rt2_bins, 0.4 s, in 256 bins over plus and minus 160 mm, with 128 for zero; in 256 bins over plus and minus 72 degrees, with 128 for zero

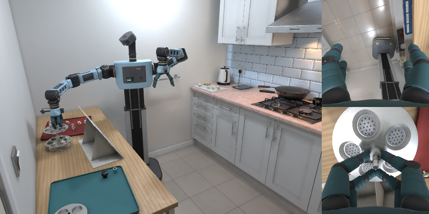R 473 -573 163, 0 0 -100, -100 0 0, 15, tips 19 -15 130, 19 16 131, -19 7 127, -19 -6 127. L 514 161 408, 0 0 -100, 0 -100 0, 112, tips 19 66 131, 19 -66 131, -19 -66 131, -19 66 131. Base. Camera 1960 -153 760, -93 19 -33, 21 98 -3

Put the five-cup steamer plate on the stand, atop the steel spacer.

0 128 128 108 128 128 128 255 128 124 130 128 134 130 128 130 129 128 125 129 128 128 128 128 128 128 0 128 128 128 128 128 128 128 128 128 128 128 128 128 128 128
